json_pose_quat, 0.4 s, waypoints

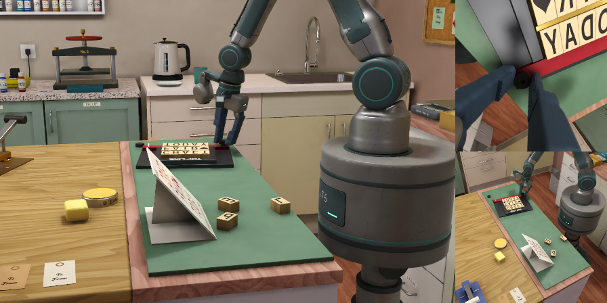R 360 -329 50, 14 -16 -98, 62 -76 21, 26. Base. Camera 817 1267 429, -28 -93 -24, -96 29 0
{"arm": {"position": [0.360, -0.329, 0.050], "rotation": [0.097, 0.937, 0.334, 0.039], "gripper": 0.026}, "base": [0.000, 0.000, 0.000]}

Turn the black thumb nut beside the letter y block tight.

{"arm": {"position": [0.353, -0.333, 0.050], "rotation": [0.104, 0.994, 0.025, 0.007], "gripper": 0.019}}
